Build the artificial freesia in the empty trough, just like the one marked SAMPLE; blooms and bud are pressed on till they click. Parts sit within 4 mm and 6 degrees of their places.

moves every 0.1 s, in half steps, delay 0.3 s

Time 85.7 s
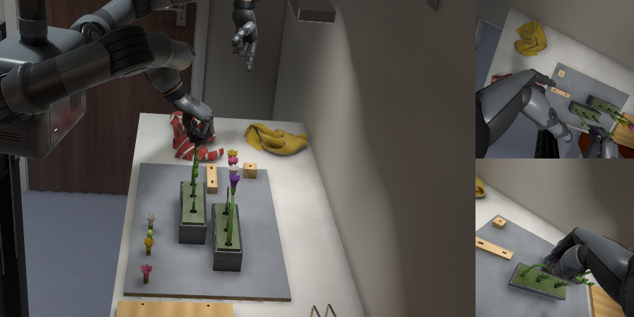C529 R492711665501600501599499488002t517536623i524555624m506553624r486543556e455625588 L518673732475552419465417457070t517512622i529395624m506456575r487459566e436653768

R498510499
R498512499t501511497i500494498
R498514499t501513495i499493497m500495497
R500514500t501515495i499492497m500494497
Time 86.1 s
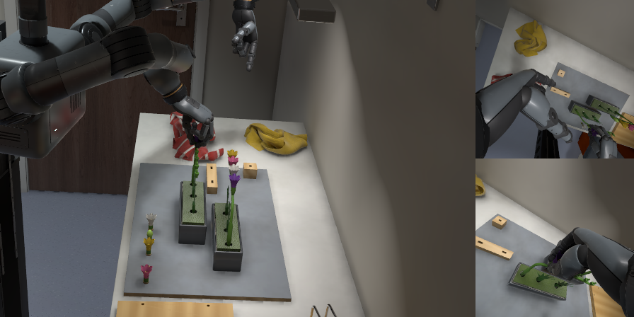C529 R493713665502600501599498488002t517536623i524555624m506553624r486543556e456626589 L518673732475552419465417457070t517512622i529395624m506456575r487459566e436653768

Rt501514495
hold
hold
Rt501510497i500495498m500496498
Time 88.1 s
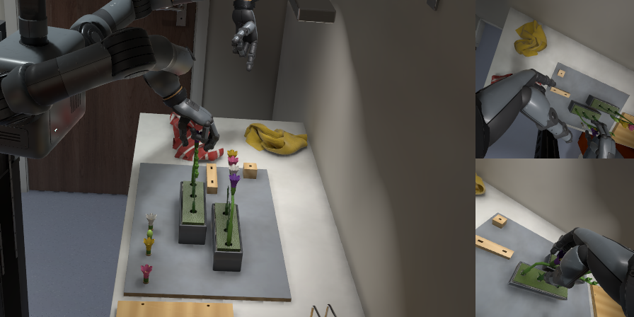C529 R493714665501600501599499488042t516517623i526576625m506576624r487540566e456626589 L518673732475552419465417457070t517512622i529395624m506456575r487459566e436653768

R479434480500492500500
R460474459499486502500
R448518444499480502500
R445550438497474501500
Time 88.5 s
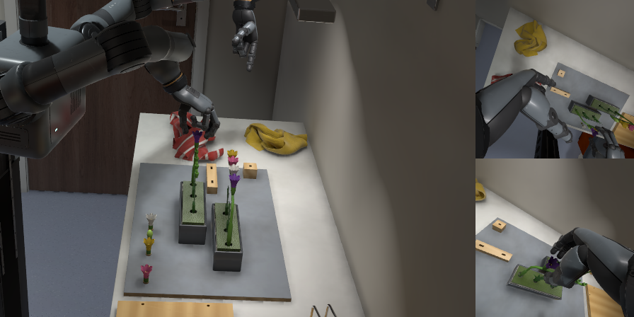C529 R492703665502600501599499489042t516517623i526576625m506576624r487540567e452621586 L518673732475552419465417457070t517512622i529395624m506456575r487459566e436653768

R444568439497470501500
R444576442499468502500
R449582447499466502500
R454588449497468501500e500530462 L500500500
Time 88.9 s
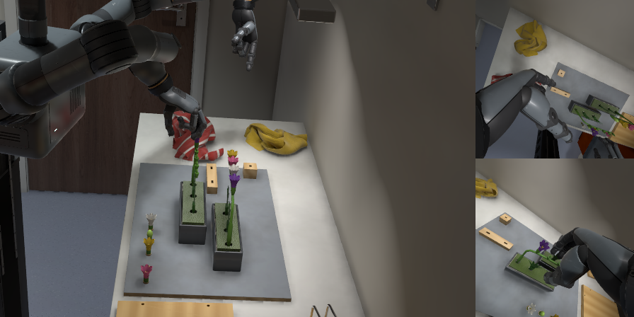C529 R482704654501600501600499503042t516517623i526576625m506576624r487540567e448619573 L518673732475552419465417457070t517512622i529395624m506456575r487459566e436653768

R463594458498474499500
R474602471500478500500
R482602482499486502500
R490594488498494499500
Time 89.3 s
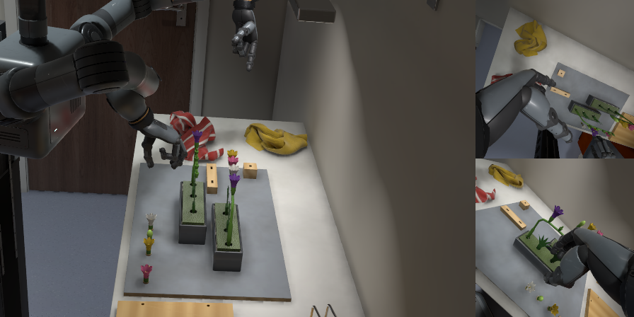C529 R471722643501600500596500528042t516517623i526576625m506576624r487540567e447625561 L518673732475552419465417457070t517512622i529395624m506456575r487459566e436653768

R497578494
R496558498500500500500
R498536499
hold
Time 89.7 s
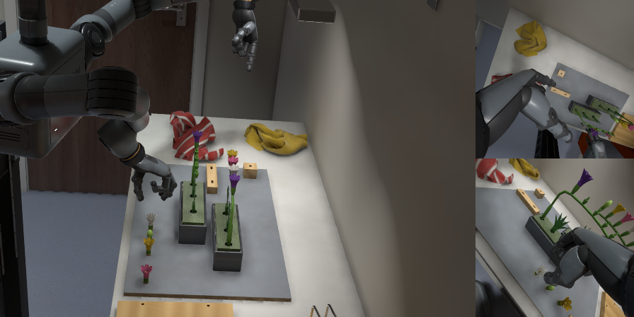C529 R467743638501600499592500538042t516517623i526576625m506576624r487540567e453638561 L518673732475552419465417457070t517512622i529395624m506456575r487459566e436653768

R500502500
R500500500
hold
R500508500
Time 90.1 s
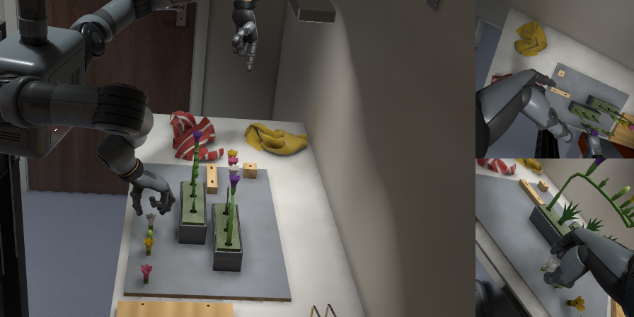C529 R466752637501600499592500538042t516517623i526576625m506576624r487540567e456646562 L518673732475552419465417457070t517512622i529395624m506456575r487459566e436653768

R500524500
R501536498t500505500i499494499m500495500
R501540498
R500538500t500505500i499495500m500495500
R500530500t500504500i500496500m500495500
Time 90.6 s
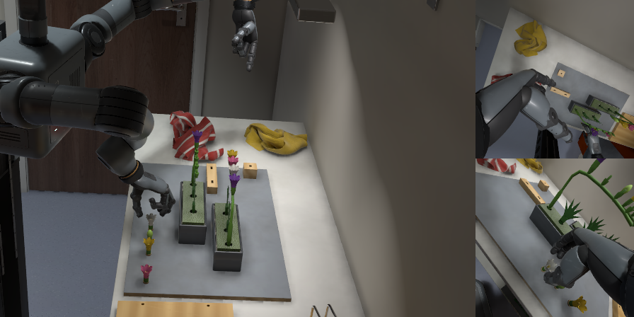C529 R466754638501600499592500538042t516517623i526576625m506576624r487540567e457648563 L518673732475552419465417457070t517512622i529395624m506456575r487459566e436653768

R500520500t500504500i500496500m500496500
Rt500504500i500495500m500495500
Rt500504500i500496500m500495500
Rt500504500i500496500m500495500
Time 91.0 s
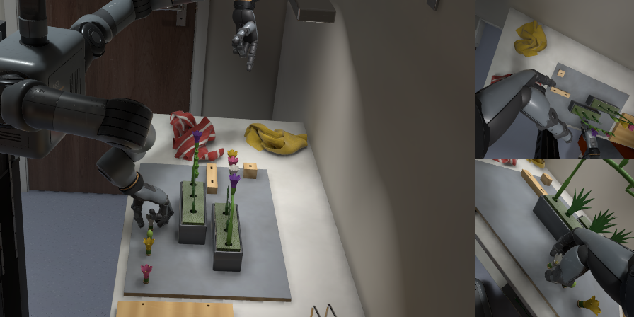C529 R467762637501600499592500538030t517523624i526569625m506570624r487540567e458655564 L518673732475552419465417457070t517512622i529395624m506456575r487459566e436653768

Rt500504500i500495500m500495500
Rt500504500m500495500
Rt500505500i500495500m500495500
Rt500505500i500495500m500495500
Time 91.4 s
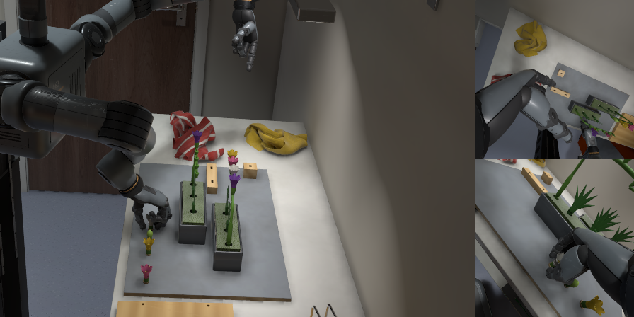C529 R467763637501600499592500538020t517528624i525564624m506563624r487540567e458656564 L518673732475552419465417457070t517512622i529395624m506456575r487459566e436653768

Rt500505500i500495500m500495500
Rt500505500i500495500m500495500
Rt500499500i500495500m500500499
Rt501506498i500498499m500497498r500500499
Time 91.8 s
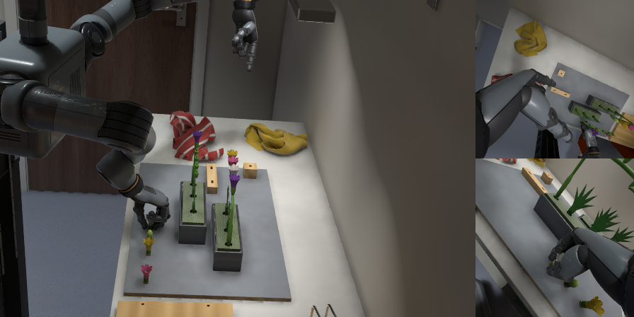C529 R467763637501600499592500538008t517533624i524558625m506557625r487540567e458656564 L518673732475552419465417457070t517512622i529395624m506456575r487459566e436653768

Rt501511496i500497498m500495497r500500497
Rt501512496i500497498
R498490499i500495498m500494498r500500497
R498472499r500500497
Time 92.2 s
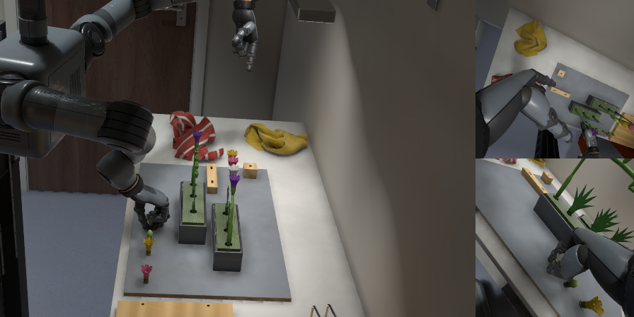C529 R467763637501600499592500538005t517534624i524554625m506556624r487540566e458656564 L518673732475552419465417457070t517512622i529395624m506456575r487459566e436653768

R500448500r500500497
R502422501r500500497
R503404504
R506396505m500494497r500501497e464406491
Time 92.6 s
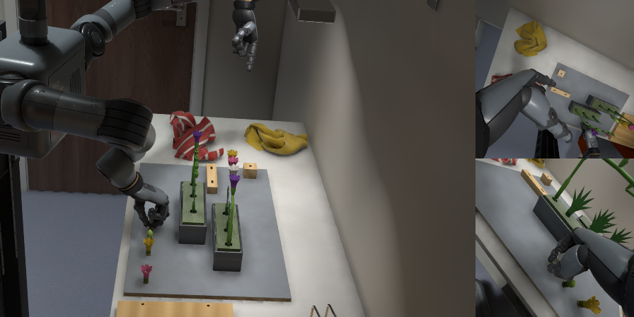C529 R467760637501600499592500538002t517537623i524555624m506555625r487540562e458653563 L518673732475552419465417457070t517512622i529395624m506456575r487459566e436653768

R511392510t501511497i500494498
R517392515t501513496i499493497m500493496
R527396523502498501500r500501499
R541404530
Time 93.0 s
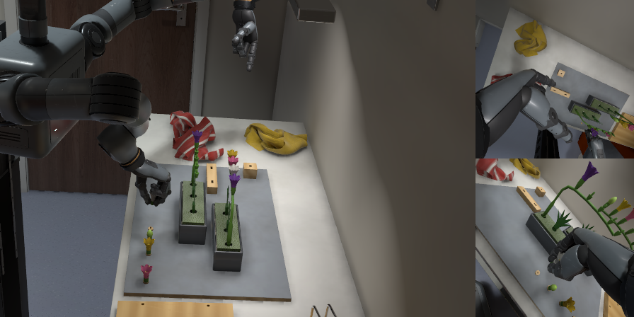C529 R467741638501600499592499538001t517537623i524554624m506554625r487540559e452637561 L518673732475552419465417457070t517512622i529395624m506456575r487459566e436653768

R553418541502500501500r500501499
R567438553t501511496i500495498m500494497r500501499
R574452556502500501500t500508497i500497499m500495498
R571460550
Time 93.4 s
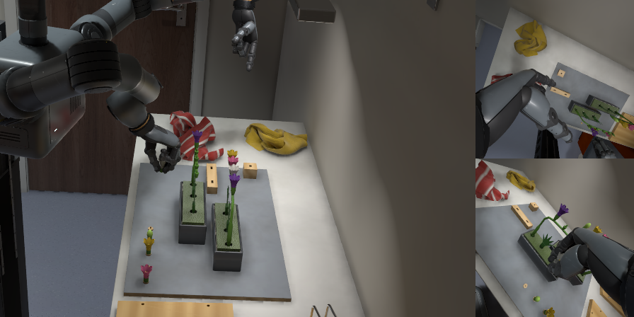C529 R473719643501600500592499539000t517537623i524553624m506554624r487542557e443622559 L518673732475552419465417457070t517512622i529395624m506456575r487459566e436654768

R557476534t500509497i500496499
R536500514t500508498
R516512499t500510497i500495498m500494497
R506508497t500509497m500495497
